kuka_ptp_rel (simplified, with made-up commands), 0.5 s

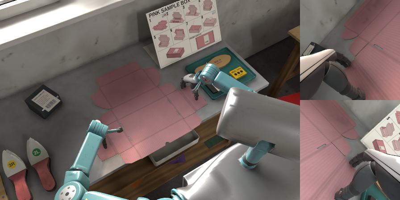R joints 42 29 -34 84 30 -73 23, 575 -248 802, -13 -1 -99, 99 7 -13, 86, tips 15 -3 124, 21 97 125, 4 97 125. L joints 66 43 -77 85 46 -57 47, 574 241 802, -12 1 -99, -99 6 12, 86, tips 15 3 125, 21 -97 125, 4 -97 125. Torso joints 294. Base. Camera -29 344 1931, 49 -29 -82, -51 -86 0

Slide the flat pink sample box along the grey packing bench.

R: PTP_REL {A1 -11.40, A2 7.83, A3 1.48, A4 19.21, A5 -1.20, A6 -3.61, A7 8.10}
R: GRIP(84.6)
R: SET_index({index_x 0.1, index_y -1.2, index_z 0.3})
L: PTP_REL {A1 -4.71, A2 9.27, A3 -1.01, A4 18.97, A5 -7.33, A6 -3.88, A7 11.01}
L: GRIP(84.7)
L: SET_index({index_x 0.0, index_y 1.4, index_z -0.3})
